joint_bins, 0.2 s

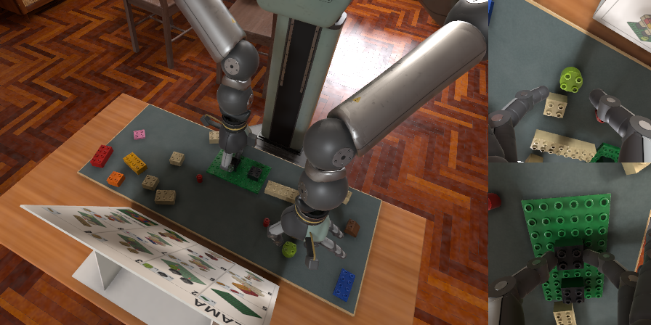R joints 103 0 -127 91 -53 13 0, 492 18 43, -1 0 -100, -100 -3 1, 25, tips 0 -22 144, 23 87 141, 0 21 146, -23 87 141. L joints 100 26 -125 70 -62 18 -111, 641 249 67, 1 -1 -100, 38 -93 1, 45, tips 0 32 145, 23 -102 129, 0 -31 147, -23 -102 129. Torso joints 671. Base. Camera 922 233 688, -55 -23 -80, -45 89 5

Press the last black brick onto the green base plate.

126 127 127 126 129 127 127 20 128 128 128 128 128 128 128 128 128 128 128 128 128 128 128 127 128 128 128 92 128 128 128 128 128 128 128 128 128 128 128 128 128 128 128 128
